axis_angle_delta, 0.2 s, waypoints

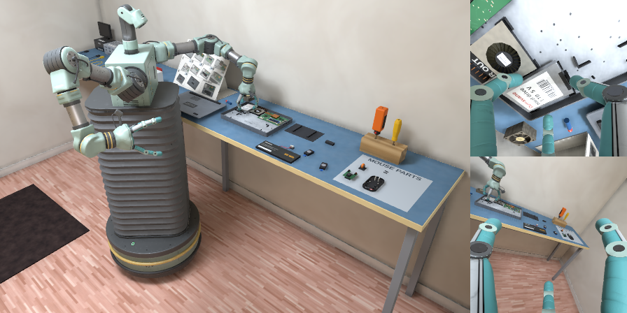R 177 -487 1099, 88 47 -8, 47 -88 -4, 142, tips 0 -82 147, 71 41 147, -71 41 147. L 554 242 861, -8 10 -99, -71 -71 -1, 82, tips 0 43 146, 43 -26 146, -46 -28 146. Base. Camera 439 -1760 1788, 2 85 -53, 100 -3 -1

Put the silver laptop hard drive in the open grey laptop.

right position: 0.0 0.0 0.0; rotation: -0.86 -0.49 0.14 0.2
left position: -0.6 0.6 0.2; rotation: 0.70 0.71 0.03 1.7; gripper: 7.8; thumb: 0.0 -0.1 0.0; index: -0.1 0.0 0.0; middle: 0.5 0.3 0.0
base: 0.0 0.0 0.0
